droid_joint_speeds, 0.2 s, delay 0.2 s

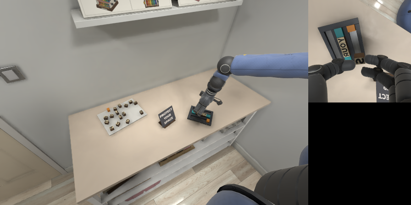R joints 102 75 -121 113 -62 -7 3, 629 -524 108, 14 7 -99, -53 85 -1, 15, tips 0 -21 158, 15 19 160, -15 14 159. Torso joints 786. Camera 132 -36 805, 67 -23 -70, -32 -95 0

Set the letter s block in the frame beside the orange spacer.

[-0.13, 0.05, -0.03, -0.08, 0.16, -0.05, -0.32, 1.00, 0.000, 0.000, 0.000, 0.000, 0.000, 0.000, 0.000, 0.000, 0.000, 0.000]
